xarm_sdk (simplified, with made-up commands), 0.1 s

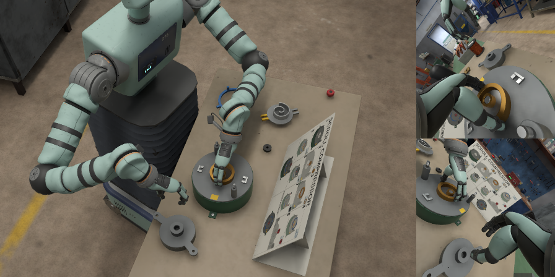R 436 -342 172, 0 0 -100, 90 43 0, 40, tips 13 13 104, 18 66 105, 3 65 105. L 469 -146 88, 1 0 -100, -31 95 -1, 71, tips 13 2 105, 18 -81 106, 4 -81 105. Base. Camera 973 -830 1367, -38 47 -79, 81 59 -4
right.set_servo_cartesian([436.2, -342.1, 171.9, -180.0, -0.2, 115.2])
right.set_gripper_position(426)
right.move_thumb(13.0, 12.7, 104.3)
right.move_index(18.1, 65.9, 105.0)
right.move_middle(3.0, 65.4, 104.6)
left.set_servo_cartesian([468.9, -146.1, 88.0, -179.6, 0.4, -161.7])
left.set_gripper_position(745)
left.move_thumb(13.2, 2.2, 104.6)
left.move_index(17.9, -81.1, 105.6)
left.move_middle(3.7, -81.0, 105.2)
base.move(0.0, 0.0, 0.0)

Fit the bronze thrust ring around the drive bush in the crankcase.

right.set_servo_cartesian([436.0, -342.3, 172.1, -180.0, -0.1, 115.2])
right.set_gripper_position(424)
right.move_thumb(13.1, 12.2, 104.3)
right.move_index(18.1, 65.4, 105.0)
right.move_middle(3.0, 65.5, 104.5)
left.set_servo_cartesian([468.2, -145.6, 88.3, -179.9, 0.5, -161.7])
left.set_gripper_position(596)
left.move_thumb(13.2, -3.7, 105.1)
left.move_index(17.9, -76.6, 106.1)
left.move_middle(3.7, -79.0, 105.3)
